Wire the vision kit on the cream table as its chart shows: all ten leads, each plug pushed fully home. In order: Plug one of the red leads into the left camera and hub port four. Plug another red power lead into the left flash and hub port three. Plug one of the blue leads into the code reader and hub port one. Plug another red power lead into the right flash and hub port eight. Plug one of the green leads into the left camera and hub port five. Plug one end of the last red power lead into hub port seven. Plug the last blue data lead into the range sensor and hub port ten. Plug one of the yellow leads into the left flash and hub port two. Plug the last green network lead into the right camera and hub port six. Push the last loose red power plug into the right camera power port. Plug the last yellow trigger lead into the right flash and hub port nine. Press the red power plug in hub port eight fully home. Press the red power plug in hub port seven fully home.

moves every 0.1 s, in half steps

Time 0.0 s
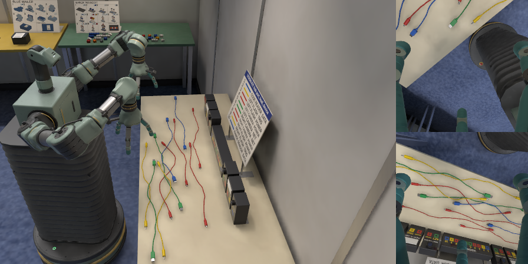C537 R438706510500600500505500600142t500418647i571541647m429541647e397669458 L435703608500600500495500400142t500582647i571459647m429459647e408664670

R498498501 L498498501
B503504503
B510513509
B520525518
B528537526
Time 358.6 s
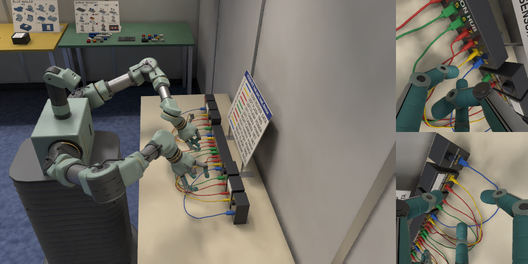C537 R506725471557582506418557492059t500463646i532519646m468518647e437664409 L510745548556582507582443509021t500471602i512493646m488493647e447675604

L556580503
L550568505t500500501e524560477
L544556507
L538544507
L530532503
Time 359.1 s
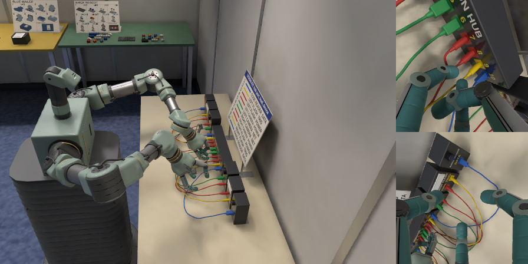C537 R506725471557582506418557492059t500463646i532519646m468518647e437664409 L521760549557582507582443509021t500471602i512493646m488493647e452686600

L518520503
L509510503
Lt500500499
L499498503
hold
hold
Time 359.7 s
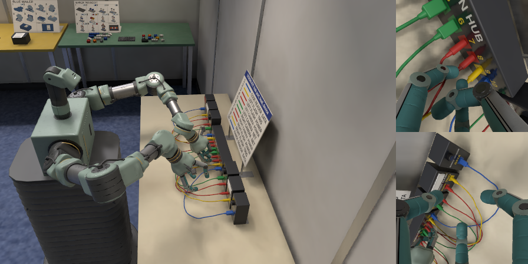C537 R506725471557582506418557492059t500463646i532519646m468518647e437664409 L524764549557582507581443509021t500471602i512493646m488493647e453689599

L505506503
L511516503t500500501
L516522503
L514522504
L509514503
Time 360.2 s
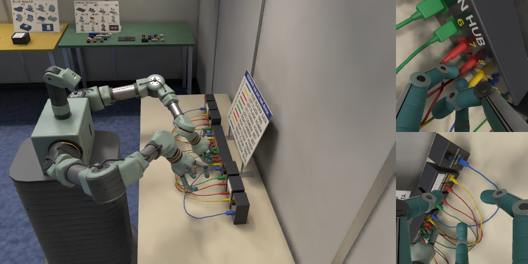C537 R506725471557582506418557492059t500463646i532519646m468518647e437664409 L527767549557582507582443509021t500471603i512493646m488493647e453692598

hold
L498500501499500498500t500500499
hold
L496498501
hold
Li486508492m514508492
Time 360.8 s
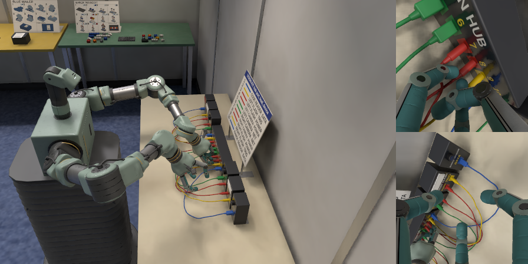C537 R506725471557582506418557492059t500463646i532519646m468518647e437664409 L527768549557582507581442509021t500471602i512493646m488493647e454693598

Lt500500501
Li487508492
Li483508488m517508488
Lm518507487
Lt500500499
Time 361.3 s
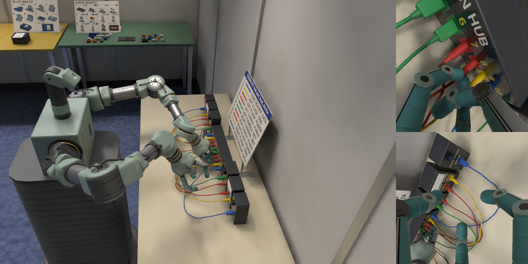C537 R506725471557582506418557492059t500463646i532519646m468518647e437664409 L527768549557582506581443510013t500471603i507499644m493499644e454693598

Lt500501498i482506488
Li482505488m518505488
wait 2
L505494503
L509492503
L514492504
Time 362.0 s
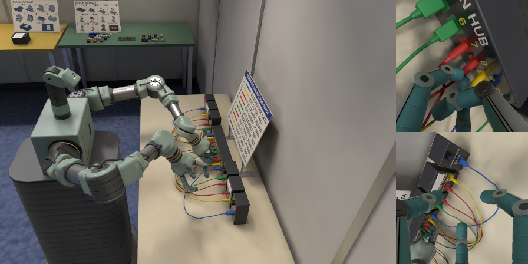C537 R506725471557582506418557492059t500463646i532519646m468518647e437664409 L527768549557582506582443510012t500472601i508499644m493499643e454693598

L519490507
L523490505
L525490507
L527490506t500500499
L528490508
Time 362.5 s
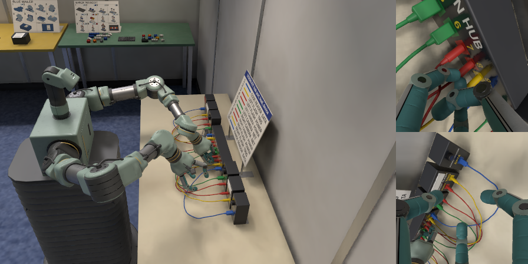C537 R506725471557582506418557492059t500463646i532519646m468518647e437664409 L528767549556583507582444510015t500472600i508493644m493494644e454694597

L528492508
Lt500500501m515510489
hold
Lt500499502i487510492
hold
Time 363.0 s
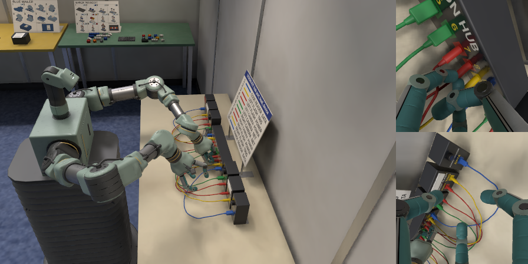C537 R506725471557582506418557492059t500463646i532519646m468518647e437664409 L529767550555583506582444510020t500472601i508489645m493490645e454694596

hold
L510500505
L503502503
L497504503
L492504502
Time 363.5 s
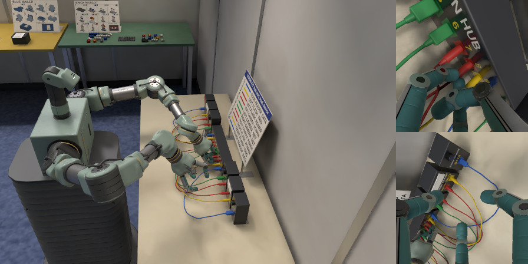C537 R506725471557582506418557492059t500463646i532519646m468518647e437664409 L528767549556583506582444510018t500471602i509491645m494492644e454694597

L494502502
hold
Lm515507490
hold
hold
Li508495499m490494501
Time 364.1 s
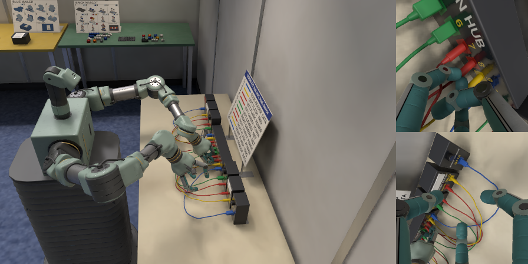C537 R506725471557582506418557492059t500463646i532519646m468518647e437664409 L527768549557582507582443510015t500471602i509496644m494496644e454693598

Lm491494500
Lt500500499m491495499
Lt500501499i506497502m493497502
Li499501503m499500503
Li497502503m502502503
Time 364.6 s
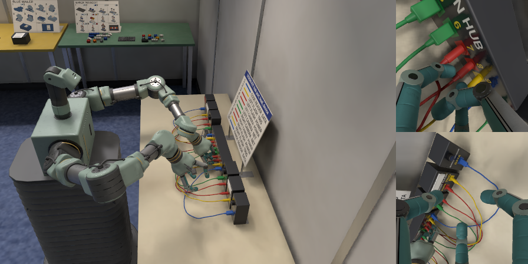C537 R506725471557582506418557492059t500463646i532519646m468518647e437664409 L528768549557582507581442509027t500472601i517491644m485491643e454693598

L496498501i496502501m508505500
Lt500500501m506504501
Lt500499501i498501500m502501501
Lt500499501m498499501
Lm496498502
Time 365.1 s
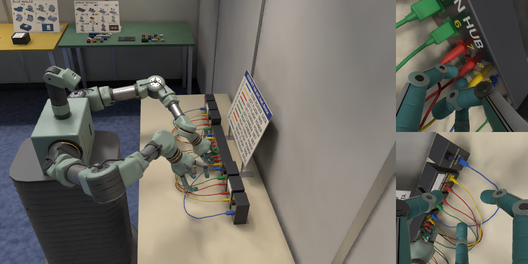C537 R506725471557582506418557492059t500463646i532519646m468518647e437664408 L528768549557582506581442509020t500472602i513493646m490494646e454693598

Lm494497501
Lt500500499m498499500
Lm500500499
L494490502t500501499m502501500
L486476502
L481468512
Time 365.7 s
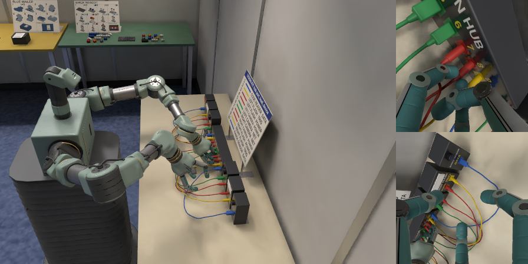C537 R506725471557582506418557492059t500463646i532519646m468518647e437664409 L528767549557582506581442509021t500472601i512493646m488493647e454693598

L478470530t500500501
L482486543
L489504545501500502500
L498518534
L504524520t500500501
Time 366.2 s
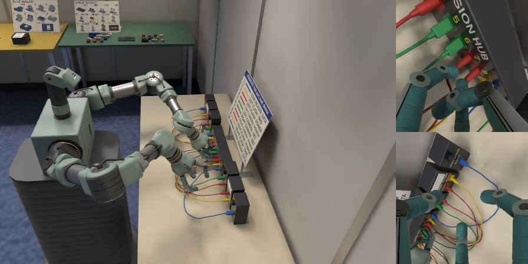C537 R506725472557582506418557492059t500463646i532519646m468518647e437664409 L525765556557582507581443509021t500472602i512493646m488493647e451691604

L505520509
L504512505t500500499
hold
hold
hold
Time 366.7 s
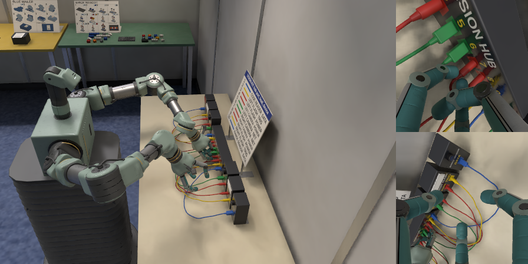C537 R506725471557582506418557492059t500463646i532519646m468518647e437664408 L526768557557582507582443509021t500472601i512493646m488493647e452693604

hold
Lt500500501i486508492m514508491
hold
Lm513507492
Li484507489m517508487
Li483507489m518507487
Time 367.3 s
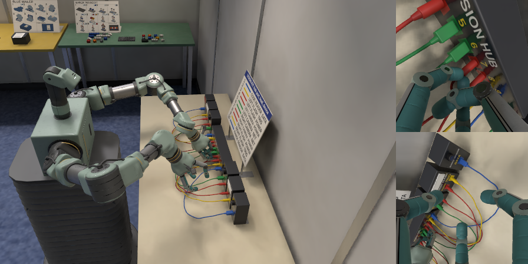C537 R506725471557582506418557492059t500463646i532519646m468518647e437664408 L526768557556582507582443509013t500472602i508498643m493499643e452693604

Lt500500499i483506489
Lt500500498
Lm518505488
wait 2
L505494503499500498500
L509494503
L514492504
L518492505
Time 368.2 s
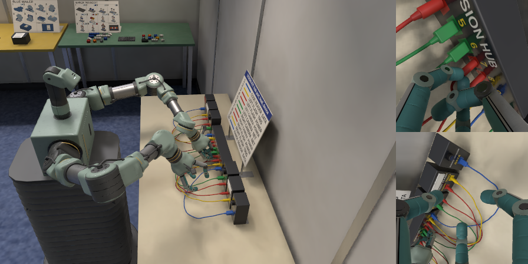C537 R506725471557582506418557492059t500463646i532519646m468518647e437664409 L526768557556583507582443509012t500472600i508498643m493498643e452693604

L521490506
L525490507
L525490507i486508491m518509487
L526492508i486508491m515508490
hold
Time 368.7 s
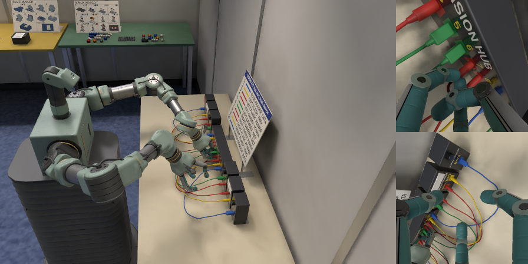C537 R506725471557582506418557492059t500463646i532519646m468518647e437664409 L527767557555583506583444509017t500472600i508492644m493493644e452693603

L523494507t500500501
hold
hold
hold
L510500505e501496496
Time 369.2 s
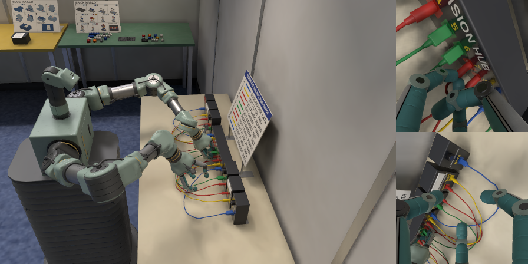C537 R506725471557582506418557492059t500463646i532519646m468518647e437664409 L528767557555583506583445509019t500472601i508490645m493490645e452694603

L504502505e500500500
L497504503e499498503
L494504502
L496502501
hold
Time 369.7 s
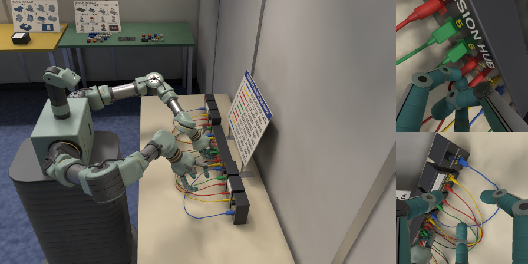C537 R506725471557582506418557492059t500463646i532519646m468518647e437664409 L527768557556583506582444509014t500472601i508496644m493496644e452692604

hold
L503496503t500500501i487506492m514507491
Li487506492
Li488507492m513507491
Li508495500m490494502
Li508495499m491494500
Lt500500499i508494499m492494499
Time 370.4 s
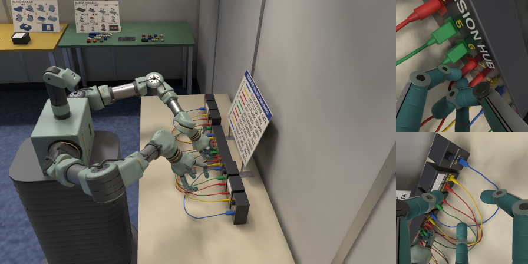C537 R506725471557582506418557492059t500463646i532519646m468518647e437664409 L527768557557582507582443509015t500472602i509496643m492496643e452692604

Lt500500498i505496501m494496501
Li499499503m500500503
Li496501503m502501503
Lt500500501m506503502
Li497501501m504502501
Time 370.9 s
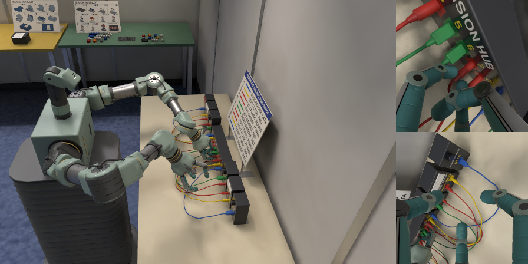C537 R506725471557582506418557492059t500463646i532519646m468518647e437664408 L527768557557582507581443509024t500472600i514492645m486492646e452692604

Lt500500502m502501501
hold
Lm499499500
Lm499499499
Lt500500499m499500499
hold
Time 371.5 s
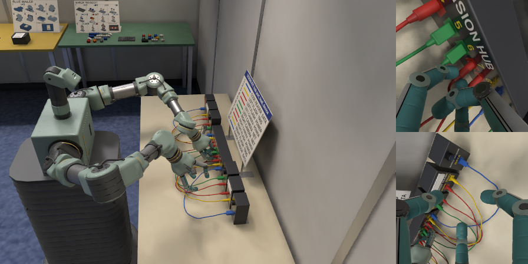C537 R506725471557582506418557492059t500463646i532519646m468518647e437664408 L527768557557582507581443509021t500472602i512493646m488493646e452692604

L496494501t500511521
L492480501t500544544i507496501m493496501
L485462500t500554541i515492500m486491500
L477440501t500554524i520489500m480488500
L465424501t500531506i516491500
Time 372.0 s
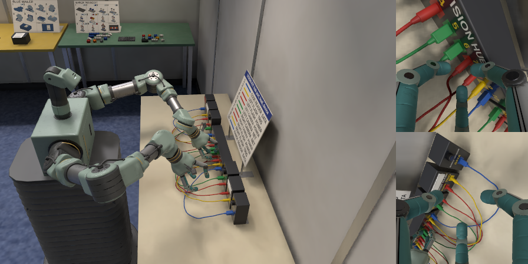C537 R506725471557582506418557492059t500463646i532519646m468518647e437664409 L526764557557582507581443509034t500522645i523487646m477487646e451689605

L448414502
L429408502m496498500
L413408503
L404408503t500502500
L403410504e455424529
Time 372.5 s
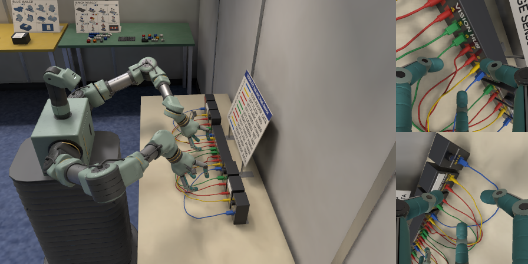C537 R506725471557582506418557492059t500463646i532519646m468518647e437664408 L511745557557582506581442509058t500537646i532481646m467481646e445676611

L404414503
L411422504
L419430503
L432440503
L441446504
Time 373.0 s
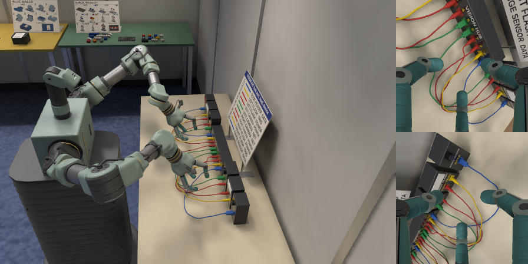C537 R506725471557582506418557492059t500463646i532519646m468518647e437664409 L495731558557582506581442509059t500537646i532481646m467481646e436663616

L451456503
L461464502
L475476502
L485488500
hold
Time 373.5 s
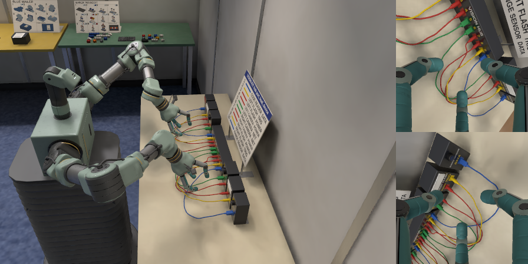C537 R506725471557582506418557492059t500463646i532519646m468518647e437664409 L489725558557582507581443509059t500537646i532481646m467481646e432658618

hold
hold
hold
hold
hold
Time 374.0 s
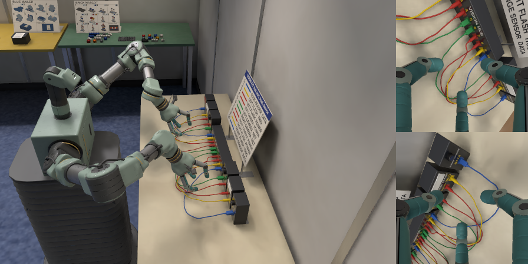C537 R506725472557582506418557492059t500463646i532519646m468518647e437664409 L489725558557582507581443509059t500537646i532481646m467481646e431658618

hold
hold
hold
hold
hold
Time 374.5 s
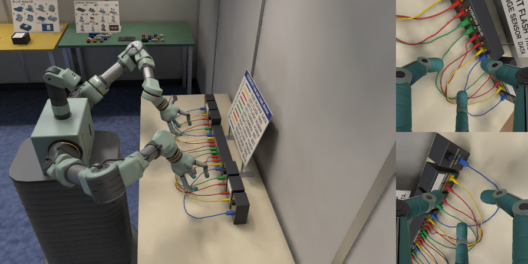C537 R506725472557582506418557492059t500463646i532519646m468518647e437664409 L489725558557582507581443509059t500537646i532481646m467481646e431658618

done
